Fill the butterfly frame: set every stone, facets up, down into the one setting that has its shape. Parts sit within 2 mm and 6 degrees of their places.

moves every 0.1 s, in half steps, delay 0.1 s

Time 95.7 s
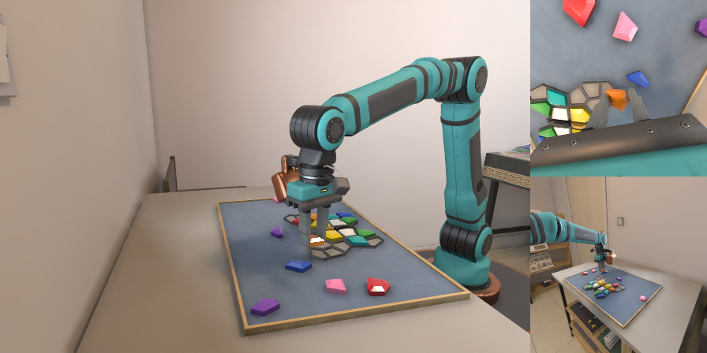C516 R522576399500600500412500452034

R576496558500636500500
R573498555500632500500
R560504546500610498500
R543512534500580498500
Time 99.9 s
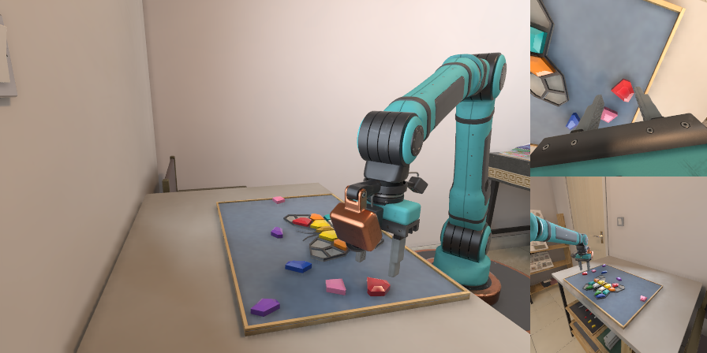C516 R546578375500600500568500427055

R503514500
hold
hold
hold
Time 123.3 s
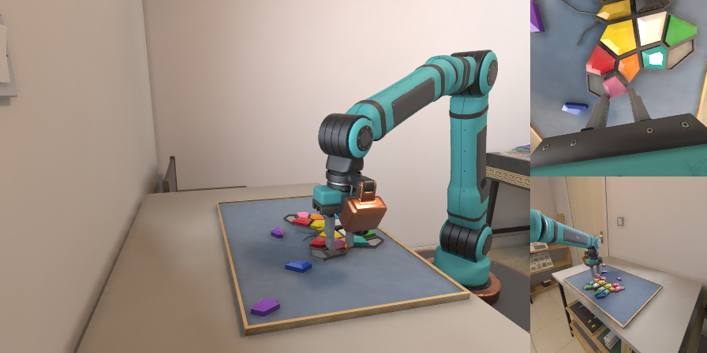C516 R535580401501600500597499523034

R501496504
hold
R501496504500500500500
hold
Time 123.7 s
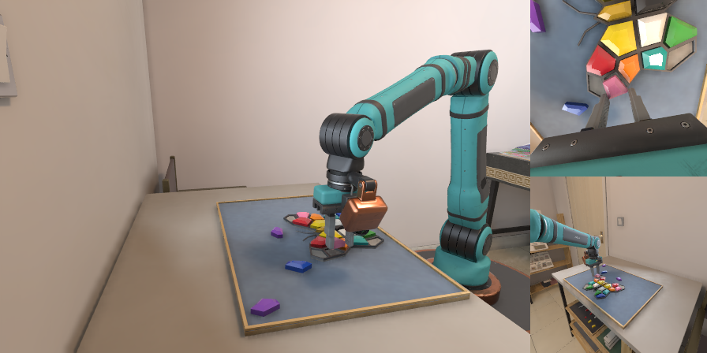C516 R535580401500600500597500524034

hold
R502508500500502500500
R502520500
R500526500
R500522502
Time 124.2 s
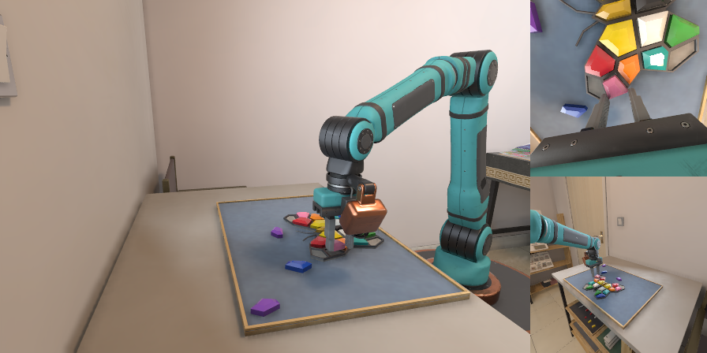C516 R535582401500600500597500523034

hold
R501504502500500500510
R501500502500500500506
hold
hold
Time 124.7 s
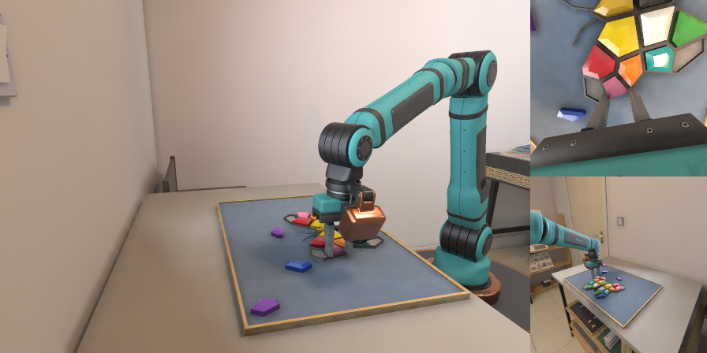C516 R535584401500600500597500523034

hold
hold
R501492502
R501474502
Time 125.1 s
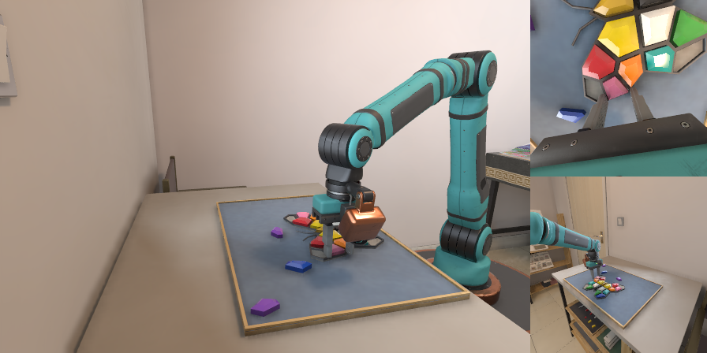C516 R535585401500600500597500523040

R494456499500502500500
R457452483500510500500
R413460467500520500526
R379484453500528500500
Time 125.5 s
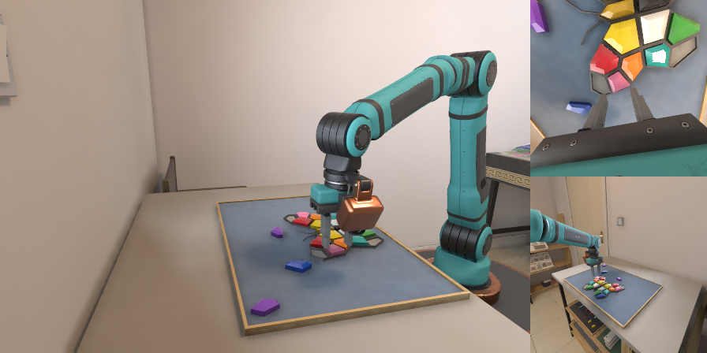C516 R532578400500600500598500521040

R373502449500528500500
R408514464500520502500
R451518483
R488512497498504502500
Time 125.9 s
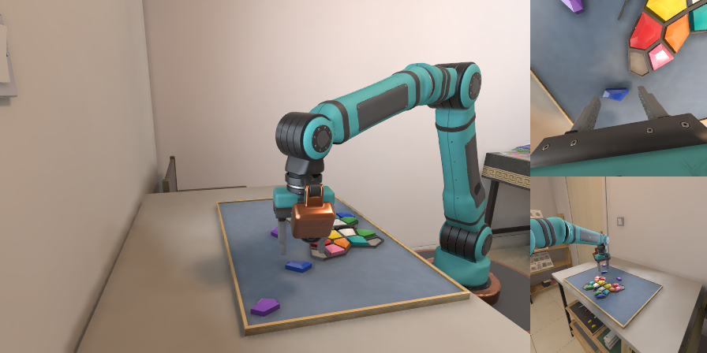C516 R513579392501600501600499506066

hold
hold
hold
R500498502
hold
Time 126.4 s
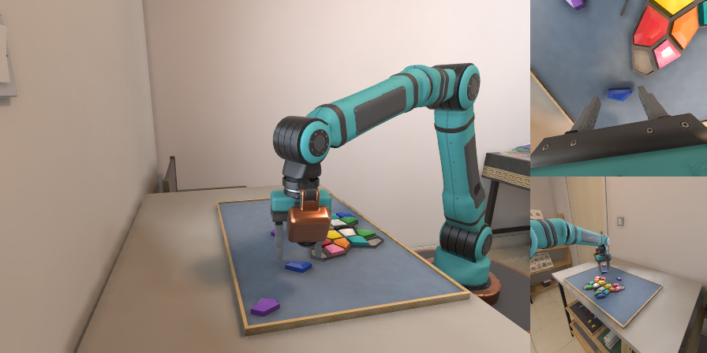C516 R513581392500600500600500505066

R500504502
R502518502
R502526502
R502526502
R500514502
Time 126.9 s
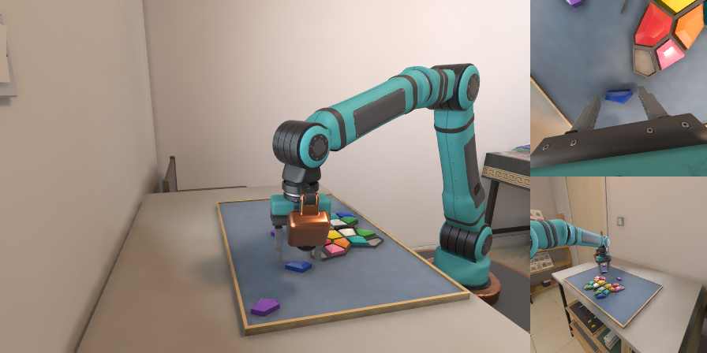C516 R513583392500600500600500505066

hold
R502498502500500500460
R502498502500500500460
R502496502500500500460
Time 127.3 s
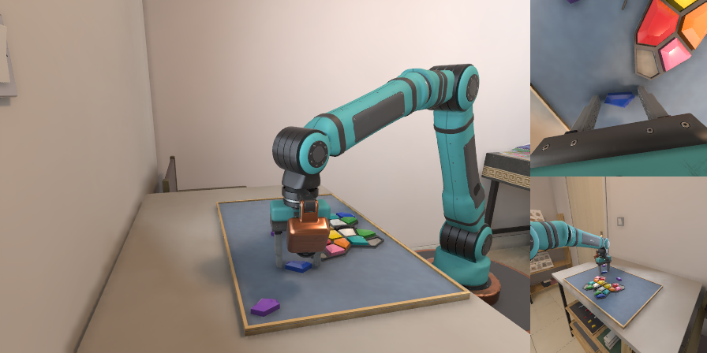C516 R512586392500600500600500505063

R502498502500500500490
R500486502500500500490
R502466502500500500490
R508448506500508500500
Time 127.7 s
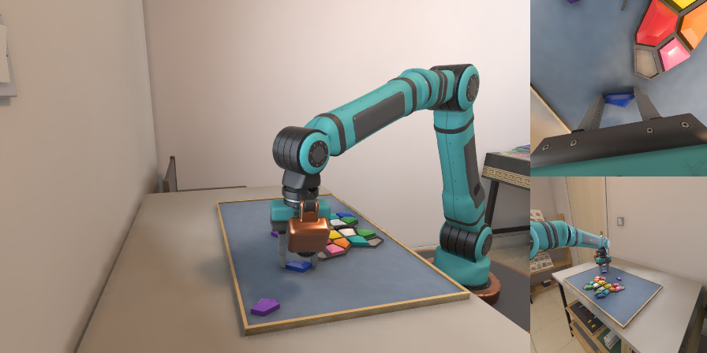C516 R512585392500600500600500505053

R521440511500524500500
R543450522500552500500
R568470535500586500500
R587486546500614500500
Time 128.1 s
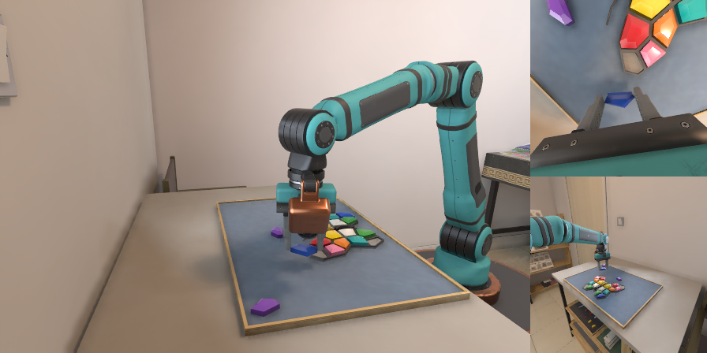C516 R517577394500600500599500488053

R598494552500628500500
R603496554500632500500
R602496554500632500500
R603498554500632500500
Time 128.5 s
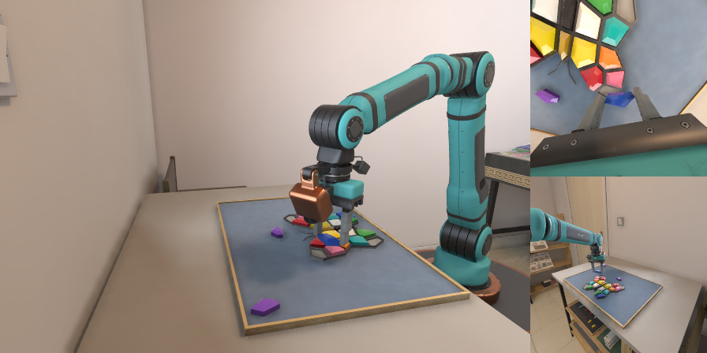C516 R532576402500600500566500425053

R603496552500632500500
R602498551500632500500
R603496552500632500500
R590502548500618500500
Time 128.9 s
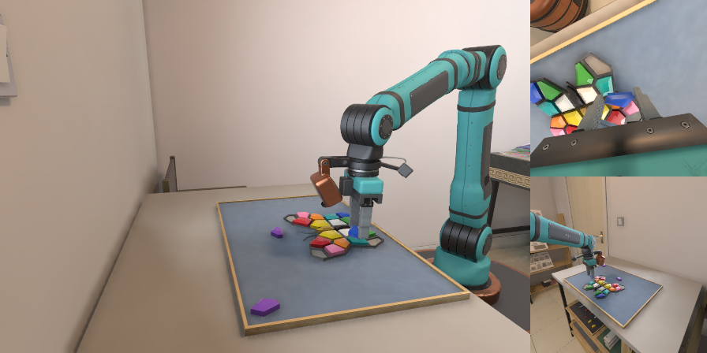C516 R550576411500600500495500400053

R570508538500592500500
R546516524501560497500
R524522513501532497500
R510520505
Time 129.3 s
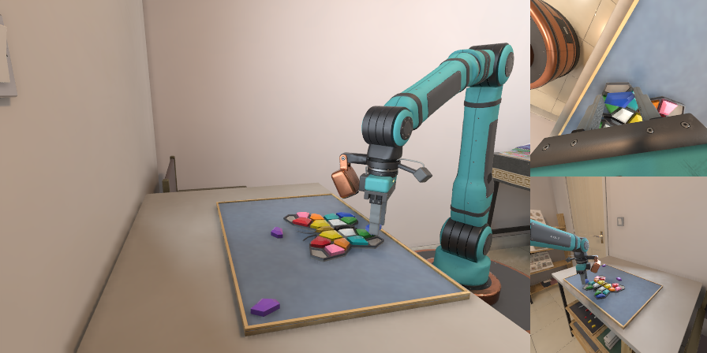C516 R561578416500600500446500416053

hold
R501504502
hold
hold
R501510502
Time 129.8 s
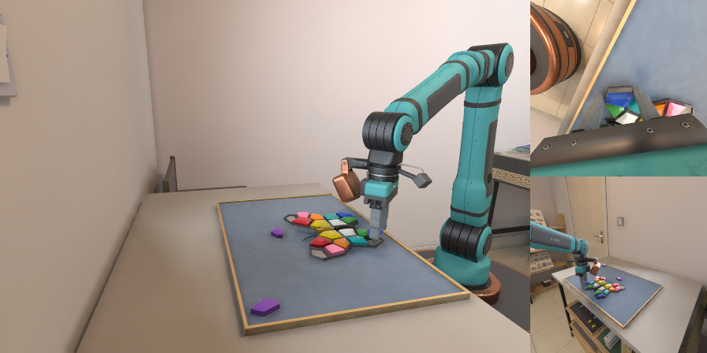C516 R562580417501600500444500417053

R501520502
R501526502
R500520500
R500510500
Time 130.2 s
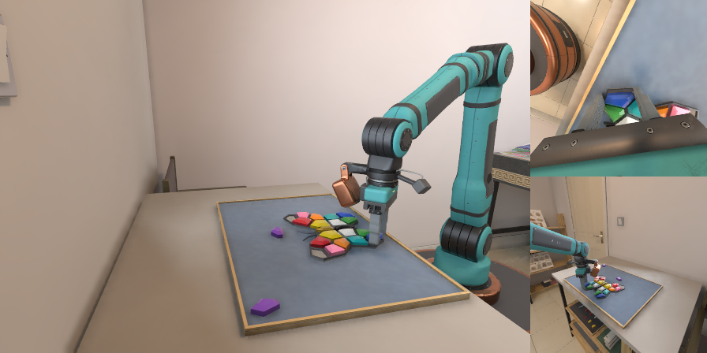C516 R562584417501600500444500417053

R501504502498500501510
R501500502498500501505
hold
hold
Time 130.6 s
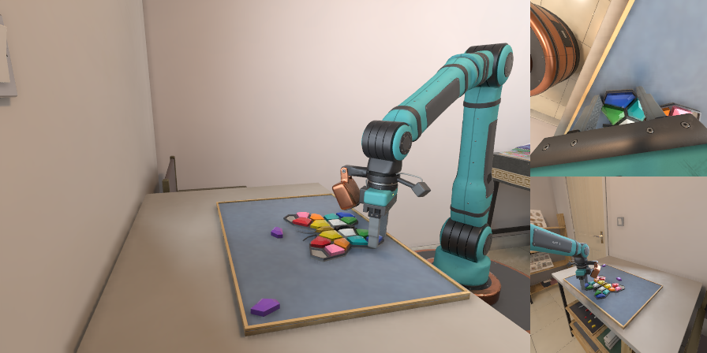C516 R561585417500600499444500417058

R501494502
R502476503
R500456500
R486450490500504500500
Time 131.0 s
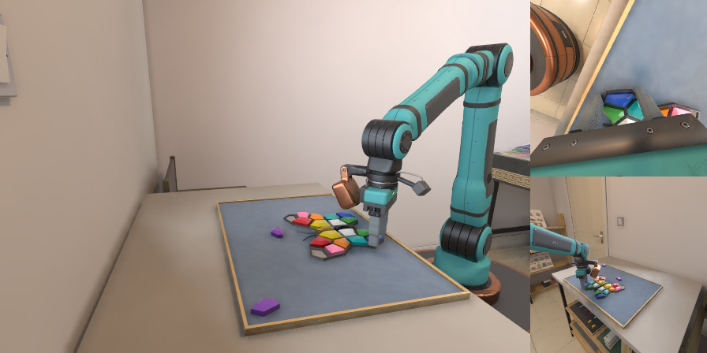C516 R561583417500600500444500417058

R468458474500508500503
R436476449502514499500
R408488426500520500500
R391496409500524500500
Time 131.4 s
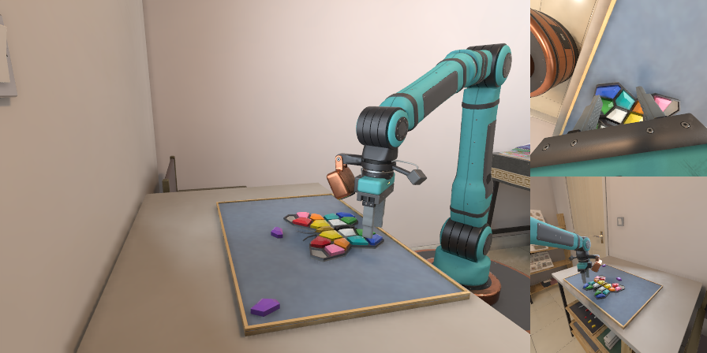C516 R555577411500600500439500420061

R384498405500526500500
R383498405500526500500
R384498406499526501500
R383498405499526501500
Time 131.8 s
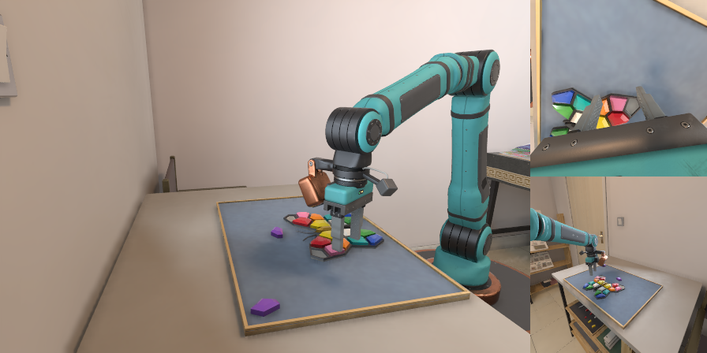C516 R535577395501600500428501430061

R384498405499526501500
R383496406499526502500
R383498406499526502500
R383498406499526502500
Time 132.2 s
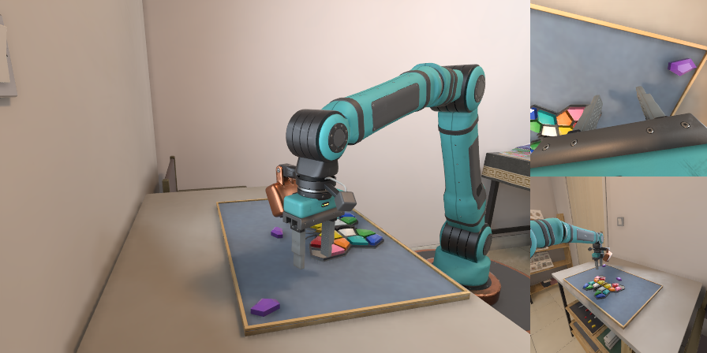C516 R515577379500600500419500442061

R386500408500524500500
R406504424500520500500
R432510447500514500500
R463514471499508502500
